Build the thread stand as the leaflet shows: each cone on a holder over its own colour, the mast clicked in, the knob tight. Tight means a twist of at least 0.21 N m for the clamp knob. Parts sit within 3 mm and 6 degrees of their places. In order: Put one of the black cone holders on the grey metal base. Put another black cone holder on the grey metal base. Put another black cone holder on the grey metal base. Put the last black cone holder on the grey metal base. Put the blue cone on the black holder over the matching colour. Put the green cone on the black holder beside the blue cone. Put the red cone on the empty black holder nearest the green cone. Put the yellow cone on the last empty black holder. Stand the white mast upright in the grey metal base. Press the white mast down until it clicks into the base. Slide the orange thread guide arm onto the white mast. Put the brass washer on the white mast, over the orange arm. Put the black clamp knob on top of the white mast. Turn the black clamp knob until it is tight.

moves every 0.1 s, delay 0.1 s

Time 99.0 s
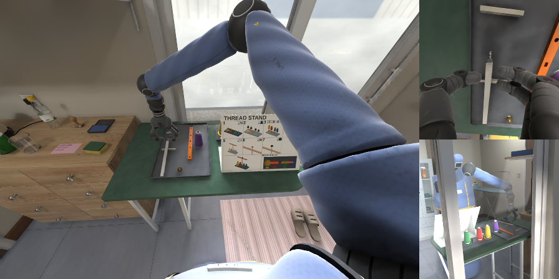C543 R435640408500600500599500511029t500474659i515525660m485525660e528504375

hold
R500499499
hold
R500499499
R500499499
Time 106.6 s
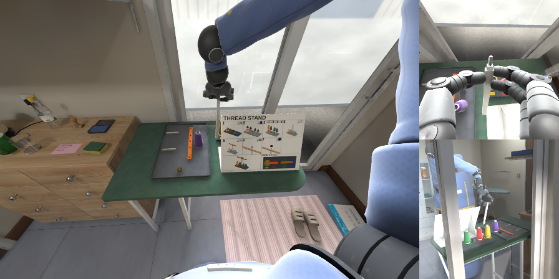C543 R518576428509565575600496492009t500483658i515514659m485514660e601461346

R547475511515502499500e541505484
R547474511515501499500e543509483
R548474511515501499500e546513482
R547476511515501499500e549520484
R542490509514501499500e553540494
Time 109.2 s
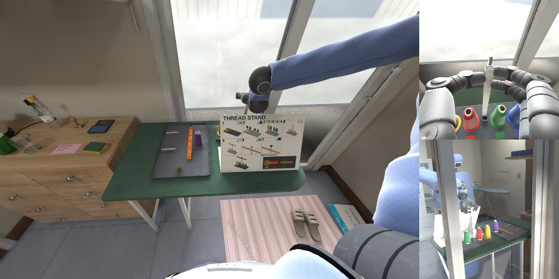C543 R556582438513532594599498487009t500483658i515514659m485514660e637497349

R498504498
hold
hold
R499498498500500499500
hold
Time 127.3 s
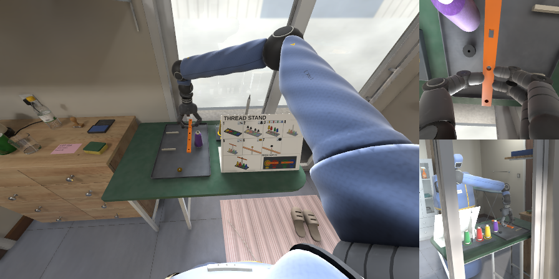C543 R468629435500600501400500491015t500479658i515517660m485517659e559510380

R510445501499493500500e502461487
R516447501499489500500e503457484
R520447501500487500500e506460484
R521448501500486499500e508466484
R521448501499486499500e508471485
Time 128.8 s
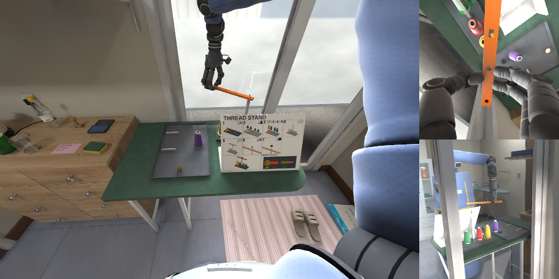C543 R510572440500600500450500413015t500479658i515517660m485517659e584467357

R537502502500476500500
R537504502500476500500
R535503502500477499500
R528502501500481499500e515506500
R519501501501486499500e516512504
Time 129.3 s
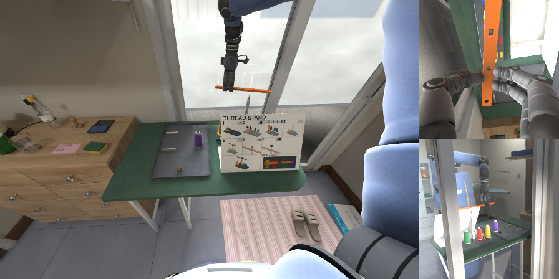C543 R530574442501600499492499400015t500479658i515517660m485517659e595467353

R510500500e509510505
R503499499500498499500
hold
hold
R501499493
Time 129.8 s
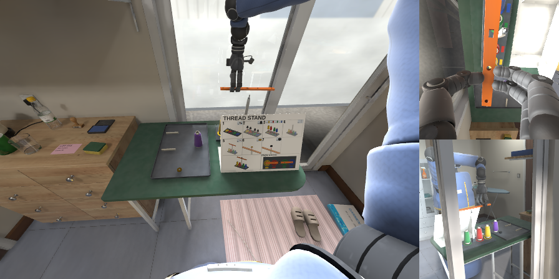C543 R534576442501600500502500400015t500479658i515517660m485517659e597469354

R504502486501500500500
R506503483502500500500
R506503483502501499500
R503505488
R500508494
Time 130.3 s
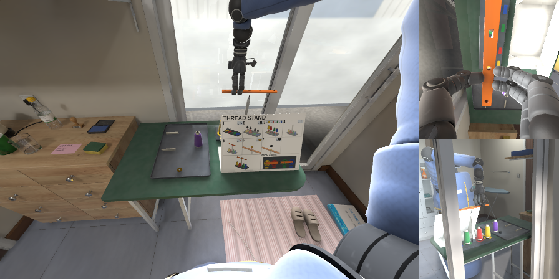C543 R536578436502600502501502400015t500479658i515517660m485517659e605469351

R499510497
R499509498
R499508498
R499508498
R499508498500499500500
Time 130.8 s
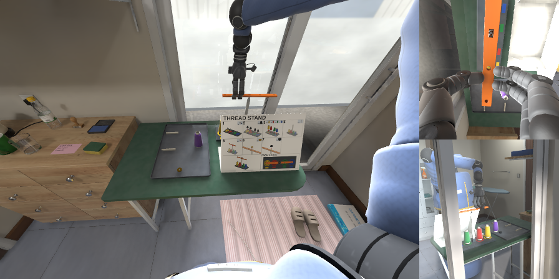C543 R537583435502600502501502400015t500479658i515517660m485517659e606472352

R499507498500498500500
R499504498
hold
R499498498
hold
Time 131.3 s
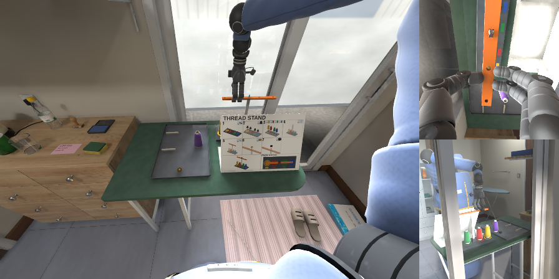C543 R537586435502600502503502400015t500479658i515517660m485517659e607473353

Rt500519488i500483490m500484491
Rt500507497i500494498m500494498
Rt500499500i500501500m500501500
Rt500498500i500502500m500502500
Rt500497499i500503500m500503500
Rt500497499i500504499m500504499
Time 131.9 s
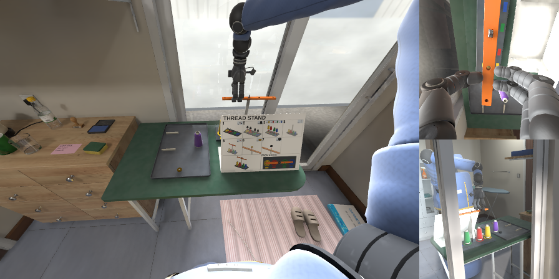C543 R537586435502600502503502400021t500476658i515519660m485519660e607473353

Rt500489501i500512500m500512500
Rt500492500
Rt500495501m500508501
Ri500503500
hold
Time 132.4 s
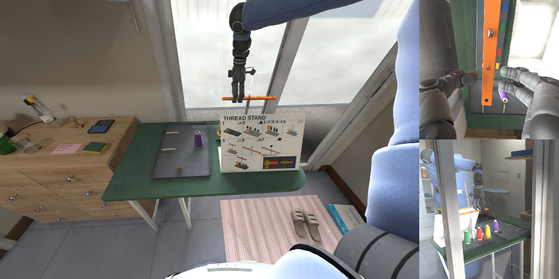C543 R537586435502600502503502400040t500468659i515531660m485530660e607473353

hold
R499497498
R498488497e497495497
R495478495500502500500t500503500i500497500m500497500
R485474485500508500500t500506498i500496499m500496499
R474477475500514500500t500503500i500497500m500497500
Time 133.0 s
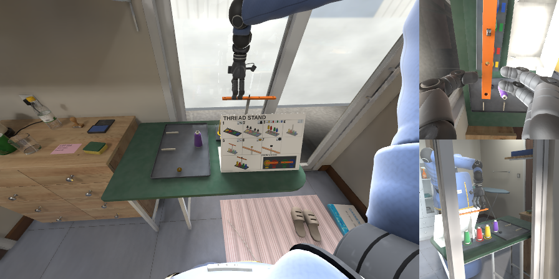C543 R534579432502600502497502400036t500470658i515529660m485529660e606469351

R469486470500518500500t500506498i500496498m500496498
R467495469500519500500t500507497i500494497m500494497e494500503
R467503468499519500500t500504498i500497498m500497498e493502505
R466506467499519501500t500498501i500501501m500501501e493505507
R467510468499518501500t500494503i500504503m500504503
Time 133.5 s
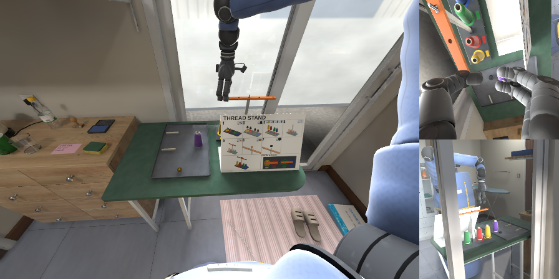C543 R517577416502600502464502407025t500476656i515524658m485524658e603468351

R467515467499518501500m500504502
R467521468499519501500i500502501
R467527468499519501500m500501500e488516516
R467531468499518501500
R468533468500518501500
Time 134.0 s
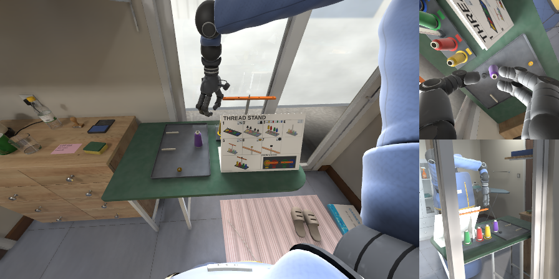C543 R500590399502600500434501425034t500471659i515527660m485527660e596475359

R468533469500518501500
R469533469499518501500e480521519
R469534469499518501500e477521518
R469534469500518501500
R470535470500517501500
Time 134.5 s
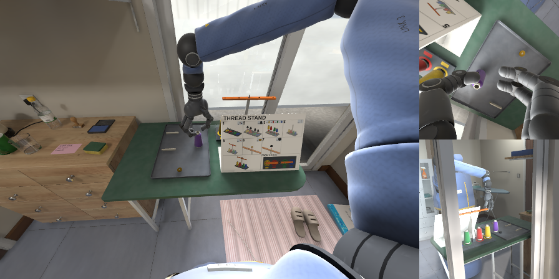C543 R484609383501600500413501451034t500471659i515527660m485527660e584485368

R471535471500517501500
R471537471500517501500e470527517
R471538471500516501500e468527516
R471538471500516500500e467530516
R473535473500515500500e469531514
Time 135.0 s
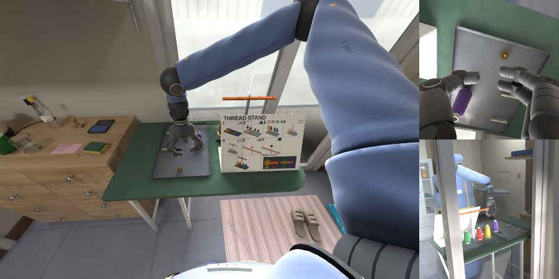C543 R469630368501600500402501480034t500471659i515527660m485527660e566499377

R478528478500512501500e476526510
R484520484500509501500e484519507
R492510491500505501500e491510503
Re499504501
hold
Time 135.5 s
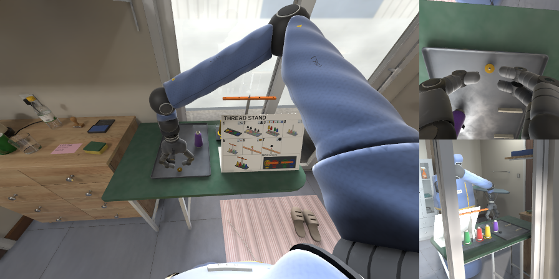C543 R462640361500600500400500494034t500471659i515527660m485527660e557507380

hold
hold
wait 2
R500500500
hold
hold
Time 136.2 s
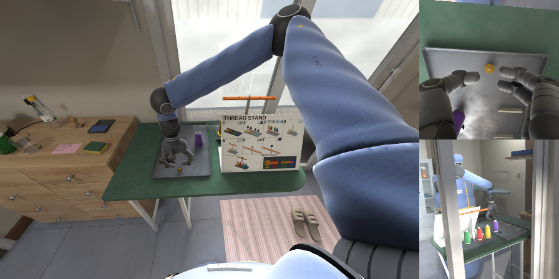C543 R462640362500600500400500493034t500471659i515527660m485527660e558507380

hold
R499505499
R498512499
R498518500
R498519500
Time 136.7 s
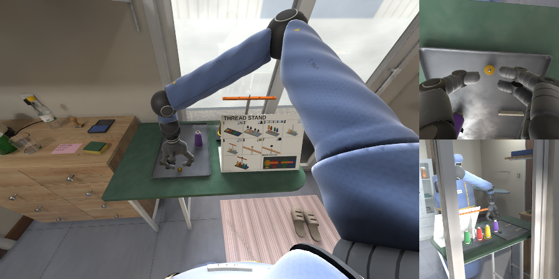C543 R462644362500600500400500493034t500471659i515527660m485527660e556510381

R499518499
R500514499
R500508498
hold
hold
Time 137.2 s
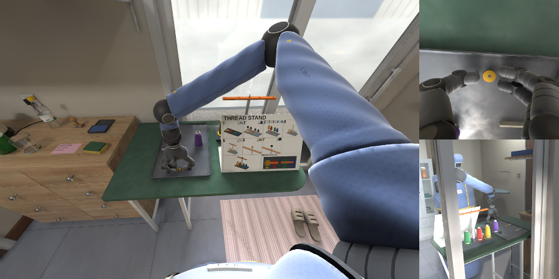C543 R462651362500600500400500493034t500471659i515527660m485527660e555516382

Rt500505500i500496500m500496500
Rt500506500i500495500m500495500
Ri500495500m500495500
Rt500503500i500495500m500495500
Rt500502500i500495500m500495500
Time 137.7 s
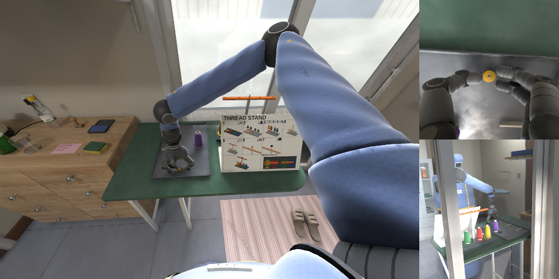C543 R462651362500600500400500493023t500477659i515522660m485522660e555516382

Rt500502500i500495500m500495500
Rt500503500i500495500m500495500
Rt500504500i500495500m500495500
Rt500499500i500495500m500495500
Ri500500499m500499500
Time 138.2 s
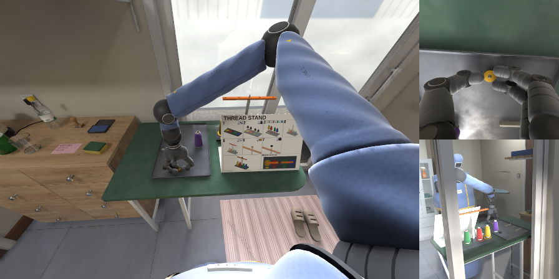C543 R462651362500600500400500493014t500479659i515516661m485515660e555515382

Rt500502498i500499498m500500499
Rt500505498i500499499m500500499
R500498499t500504499
R500492499
R500484500i500497499m500498499e503489497
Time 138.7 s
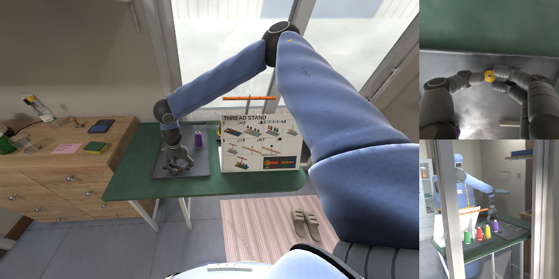C543 R462650362500600500400500493013t500480659i515516660m485516660e556515382

R502471501500499500500e508479494
R505461504500497500500m500498500e514474492
R512455509500494500500e523471490
R518452515500491500500t500503499e530470488
R523453518500489500500m500497499e533470486
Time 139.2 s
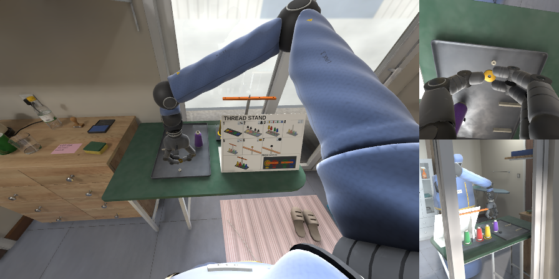C543 R467630366499600500401499485013t500480659i515515660m485515660e566500377

R524454520500488499500t500504498i500497499e533471485
R525455520500488499500e532473484
R525455520500487499500e532475483
R526456521500487499500e531476482
R527457523500487499500e530477481
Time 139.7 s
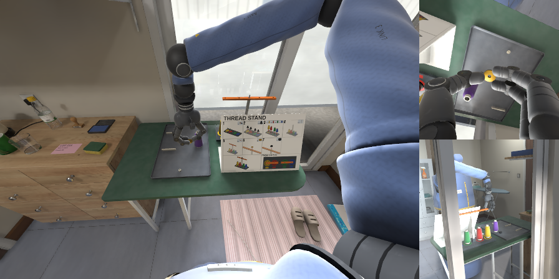C543 R481606377500600500407500462012t500480659i515515660m485515660e584485368

R528458523500486500500e528479481
R529460523500485500500e527481481
R532464526500484499500e526484482
R534469528501483499500e524487483
R536474530501483499500e523490484
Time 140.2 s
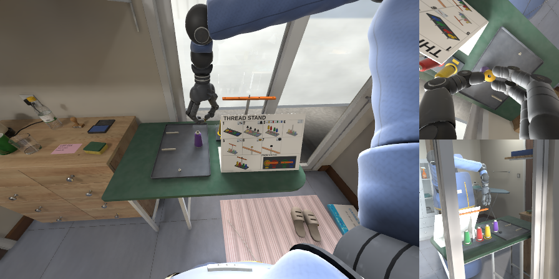C543 R497586392499600500422499437012t500480659i515515660m485515660e599475358

R539477530501482499500e522492485
R539482530500481499500e520495488
R538486531501481499500e517497490
R538490531501481499500e515498491
R538492531501481499500e513499492
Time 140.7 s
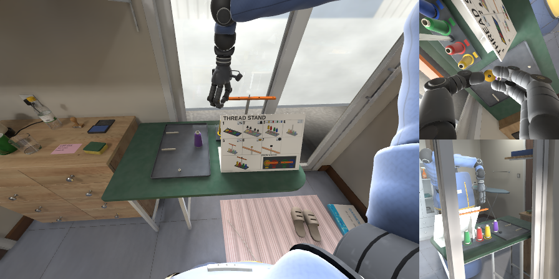C543 R518578409499600500448499415012t500480659i515515660m485515660e610471351

R539492531501481499500e511499494
R539492530501481499500e509499495
R539492530501481499500e507499496
R538493531501481499500e504499497
R538493531501481499500e502499498
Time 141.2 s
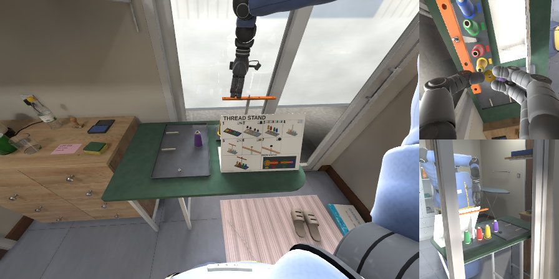C543 R540574426499600500481499402012t500480659i515515660m485515660e615470347

R536495528501482499500
R526502520501487499500
R515509512501492499500
R506508505
R501502501501499500500t500503499i500498500
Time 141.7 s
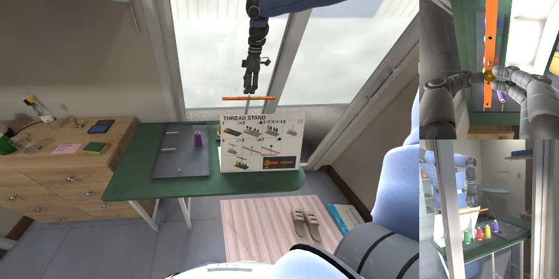C543 R552577436500600500501500400012t500480659i515515660m485515660e615472347

hold
hold
Rt500503498
hold
R498499498
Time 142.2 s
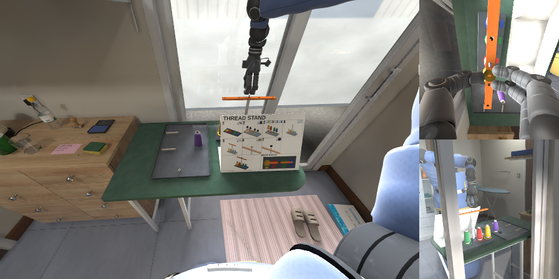C543 R552577436500600500502500400012t500480659i515515661m485515660e616472347

R498498498
hold
hold
hold
R501499498502500499500
R503500498505500499500
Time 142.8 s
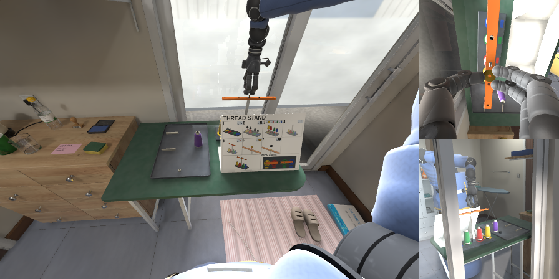C543 R552576436500600500502501400012t500480659i515515661m485515660e616472347

R506501497507500498500
R508501497508500498500e515501491
R505502497507500499500
R502502498505500499500
hold
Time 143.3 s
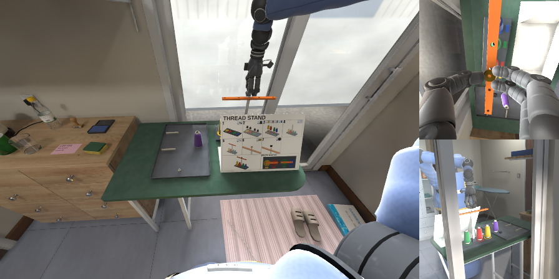C543 R555578436502599512502512401012t500480659i515515661m485515660e623472343

R499500499
hold
hold
hold
hold
R499499498
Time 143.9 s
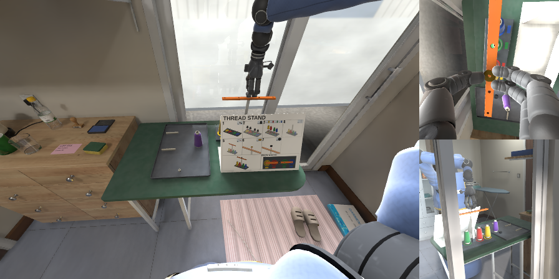C543 R556579436503599514502513401012t500480659i515515661m485515660e623472343

R500500498
R500503498
R500506499
R499508499
R499508499e505513506
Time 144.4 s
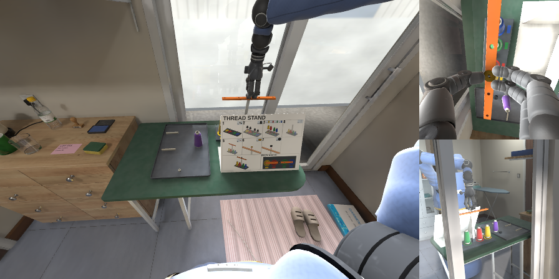C543 R556582436503599513502513401012t500480659i515515661m485515660e624473344

R499504499e505512505
hold
hold
hold
Rt500500501i500501502m500501502
Rt500486512i500517513m500517513
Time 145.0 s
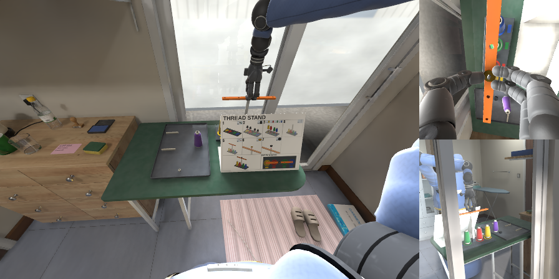C543 R556583436503599514502514401012t500480659i515515661m485515660e625476345

Rt500461520i500542521m500543521
Rt500441517i500559518m500560520
Rt500446506i500563509m500560510
Ri500539498m500536498
R499497498t500486497i500519496m500518496
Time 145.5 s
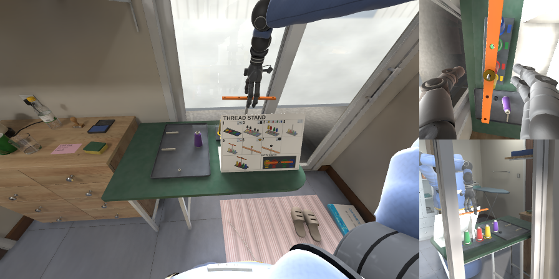C543 R556583436503599513502513401135t500419680i515577682m485576682e625476345

Rt500495498i500508497m500510497
Rt500496499
Rt500495499m500503499
Rt500497500i500501500
R495498498500502500500t500511500i500491500m500492500
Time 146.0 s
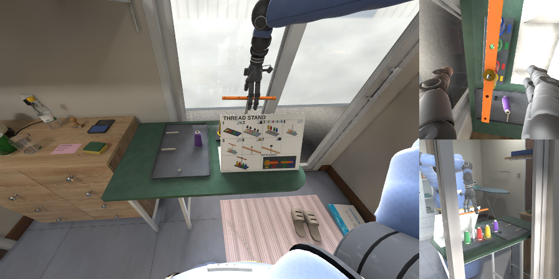C543 R556583436503599514502513401152t500408677i515590678m485590678e625476345

R486495497500506500500t500513500i500488500m500488500
R477492497499509500500i500489500m500489500
R471490496499511500500t500508499i500489499m500490499
R468490496498513501500t500507500i500489500m500490500
R467490496498513501500t500507500i500489500m500489500e475496512
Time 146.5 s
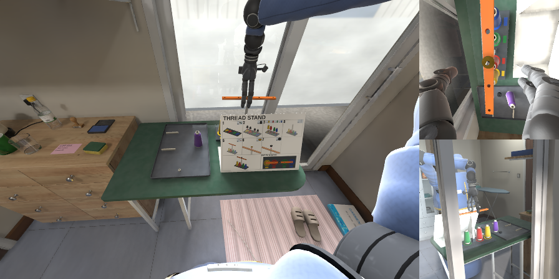C543 R546580435504599512488512402129t500423677i515574678m485574678e616474349

R468491495498513501500t500506500i500488500m500489500e474496512
R467491495499513501500t500506500i500488500m500489500e475498512
R468492496499513501500t500507500i500488500m500489500e475501512
R468493496499513501500t500508500i500488500m500489500e475501512
R467494496498513501500t500509500i500488500m500489500
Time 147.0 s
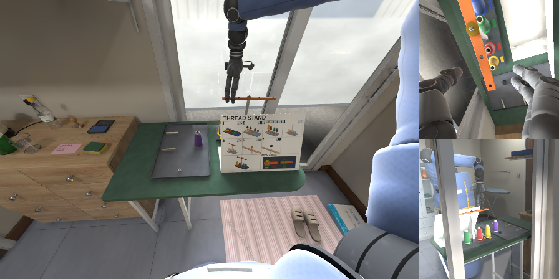C543 R529576433505600508463509407102t500433677i515556678m485558678e603472354

R467496495498513501500t500509500i500488500m500489500e474501511
R467501495499513501500t500509500i500488500m500488500e471495507
R468504495499513501500t500509500i500488500m500488500e473496506
R469507495499513502500t500509500i500488500m500488500e478504510
R471512496499512502500t500511500i500495500m500488500
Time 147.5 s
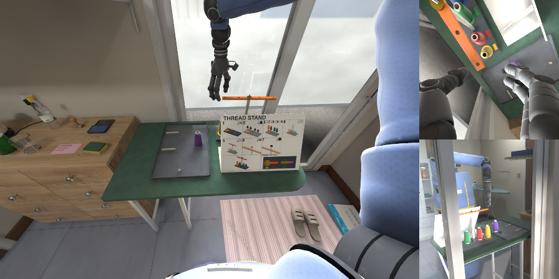C543 R512577431505600504442506419071t500447677i515539678m485541678e589470358

R472515497499512502500t500511500i500495500m500494500
R472517496499511501500t500512500i500496500m500495500
R475519496500510501500t500512500
R478523496500509501500t500502499m500496499
R483526496500507501500t500504499i500495499m500495499
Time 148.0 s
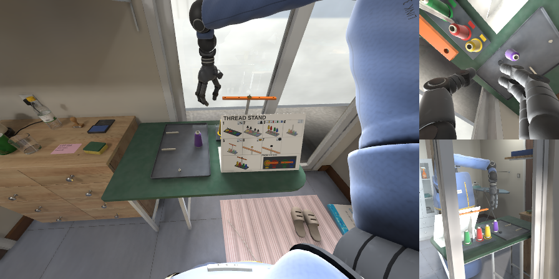C543 R498587429503600502426503433045t500464677i515531678m485531678e581478364

R487528497500505501500i500499500m500499500e494519512
R490530498500504501500t500506499i500498499m500498499e496519511
R490530498500504501500t500506499i500498499m500498499e496521512
R490530497500504501500t500500501i500501500m500501500e496522512
R490529497500504501500t500500501i500502501m500503501e494522512
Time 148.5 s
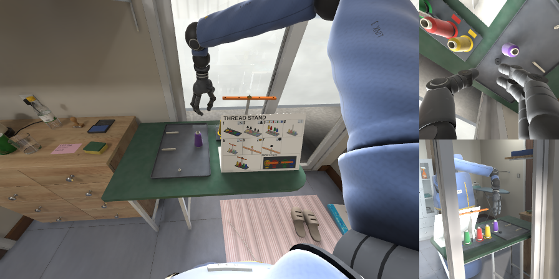C543 R492603429502600501420502440036t500469676i515528677m485527677e578487370

R490530497500504501500e497527513
R490529498500504501500e498530514
R491530498500503501500i500501500e496527512
R491530498501503501500
R490530497501504500500
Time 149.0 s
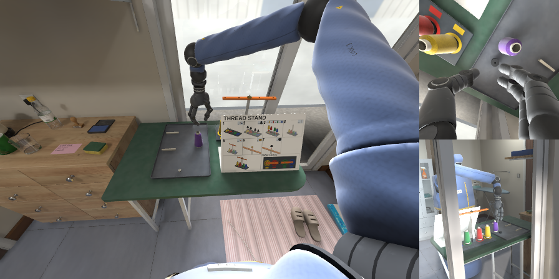C543 R487620428501600500416501446040t500468677i515530678m485530678e576500376

R490529497500504500500
R490528498500504501500
R492525498500503501500
R495517498500502501500
hold
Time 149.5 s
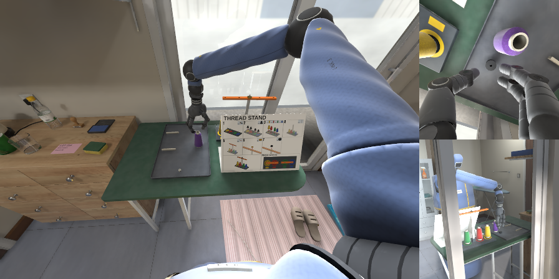C543 R482635427500600500413500452040t500468677i515530678m485530678e572510380

R499499499
hold
hold
R499502499500503500500e497502501
R500506498500506500500
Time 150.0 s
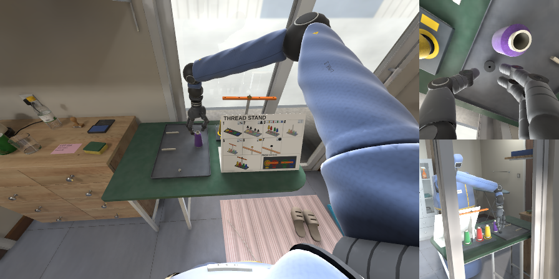C543 R482636427500600500412500452040t500468677i515530678m485530678e572510380

R500513498500508499500
R500519498500509499500
R500521498
R500517498501502500500t500504500i500496500m500496500
R500509498t500505500i500495500m500495500
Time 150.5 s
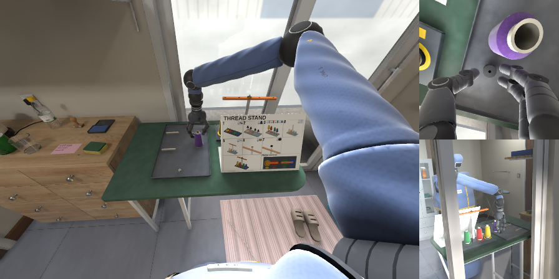C543 R482645427500600500407500463040t500468677i515530678m485530678e572517382

Rt500505500i500495500m500495500
Rt500505500i500495500m500495500
Rt500505500i500495500m500495500
Rt500505500i500495500m500495500
Rt500505500i500495500m500495500
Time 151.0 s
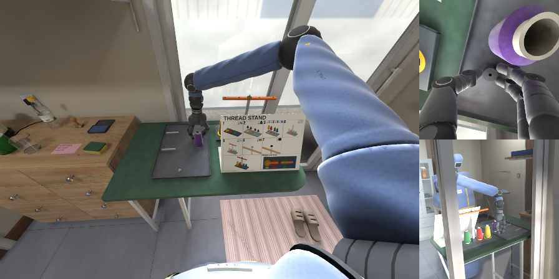C543 R482647427500600500407500463025t500476677i515523678m485523678e572517382

Rt500503499i500498499m500498499
Rt500511496i500493497m500492497
R499499499t500518493i500487495m500487495
R499497499t500519492i500485495m500485495
R499487499t500519492m500484495
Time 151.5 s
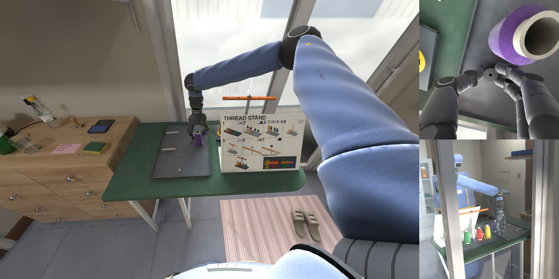C543 R482647427500600500407500463021t500478676i515521678m485522678e572517382

R500475499500499500500i500485495
R502460499500496500500e504477493
R506450499500493500500e506469490
R510445499500487500500e510466488
R515445500500481500500e512467487
